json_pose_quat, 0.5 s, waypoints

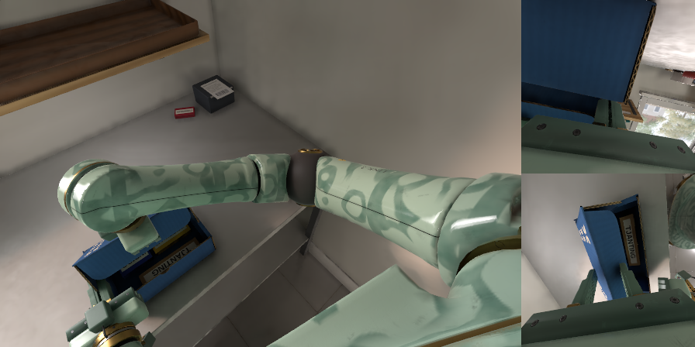R 443 63 171, 33 6 -94, -93 -16 -33, 41. L 416 180 105, 98 19 -10, -19 98 0, 2. Base. Camera 135 -36 622, 55 -29 -78, -47 -88 0
{"right": {"position": [0.443, 0.063, 0.171], "rotation": [0.131, -0.753, 0.636, -0.106], "gripper": 0.041}, "left": {"position": [0.416, 0.180, 0.105], "rotation": [0.666, -0.068, 0.740, 0.064], "gripper": 0.002}, "base": [0.000, 0.000, 0.000]}

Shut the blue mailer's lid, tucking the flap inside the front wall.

{"right": {"position": [0.445, 0.063, 0.169], "rotation": [0.133, -0.752, 0.636, -0.112], "gripper": 0.030}, "left": {"position": [0.415, 0.179, 0.104], "rotation": [0.667, -0.068, 0.740, 0.055], "gripper": 0.000}}
